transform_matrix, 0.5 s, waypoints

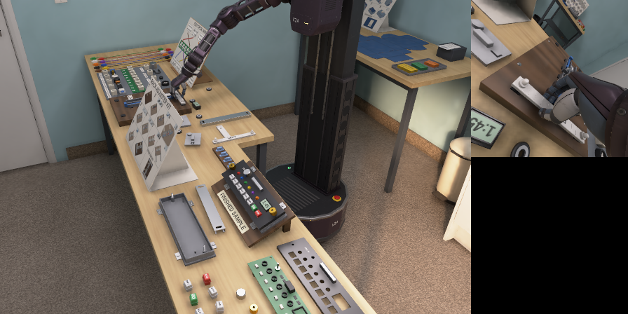R 514 -418 810, -1 -5 -100, 97 -26 1, 17, tips 12 23 104, 20 53 105, 5 53 105, -8 33 49, -17 32 45. Base. Camera 1462 1251 1707, -51 -66 -55, -79 62 0
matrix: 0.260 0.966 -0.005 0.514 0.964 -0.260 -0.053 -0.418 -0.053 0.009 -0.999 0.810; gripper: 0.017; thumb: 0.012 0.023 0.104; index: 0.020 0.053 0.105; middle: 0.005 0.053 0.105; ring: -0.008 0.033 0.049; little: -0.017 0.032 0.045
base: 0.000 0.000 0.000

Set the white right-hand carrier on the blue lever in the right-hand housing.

matrix: 0.261 0.965 -0.004 0.514 0.964 -0.261 -0.054 -0.418 -0.053 0.010 -0.999 0.807; gripper: 0.002; thumb: 0.014 0.042 0.098; index: 0.019 0.043 0.102; middle: 0.005 0.044 0.101; little: -0.017 0.033 0.045
